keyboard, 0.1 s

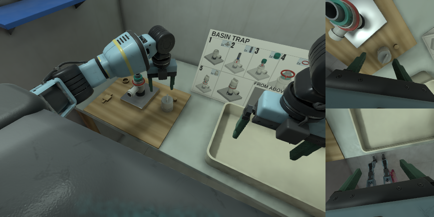R 228 321 171, 0 100 0, 90 0 -44, 110. L -5 459 505, 0 100 1, 99 0 13, 76. Base. Head 26 50. Camera 1426, 0 76 64, 100 0 0

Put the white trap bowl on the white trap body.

L> d7 f7 s4 q3
